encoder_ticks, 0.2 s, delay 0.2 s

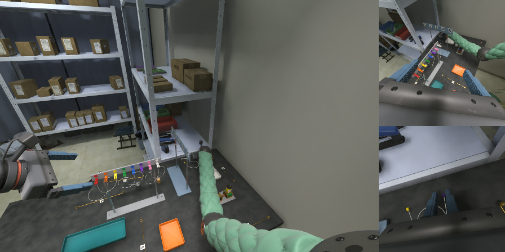R joints 34 5 31 61 4 -51 155, 992 -569 33, 69 -12 -72, -17 -99 0, 19. L joints 47 48 -37 139 -109 68 -8, 596 73 522, 38 -72 -58, -92 -26 -29, 110. Torso joints 854. Camera 145 -42 859, 77 -42 -49, -48 -88 0
2440,2104,2399,2740,2098,1462,3807,19,2584,2591,1625,3632,805,2826,1962,110,854

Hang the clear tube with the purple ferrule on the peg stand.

2454,2111,2400,2695,2099,1491,3801,19,2584,2591,1625,3632,805,2826,1963,110,854
